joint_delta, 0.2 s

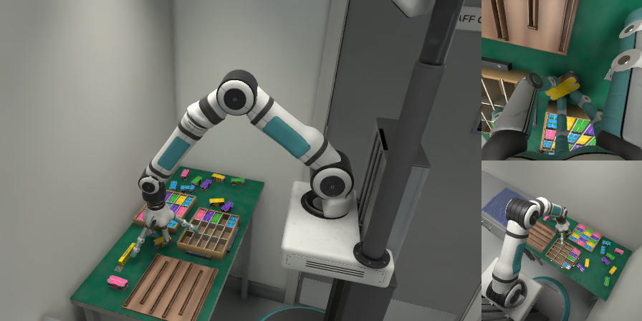R joints -5 45 100 -5 37 54, 586 33 22, -5 -5 -100, 70 -71 0, 28, tips 0 -21 147, 113 -36 129, 13 18 147, -13 18 147, -112 -36 130. Torso joints 684. Base. Camera 144 918 917, 17 -84 -51, -97 -22 4

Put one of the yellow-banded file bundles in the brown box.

R500500500500500500497t500501499i499500501m500500499r501498499l500500499 B500500500
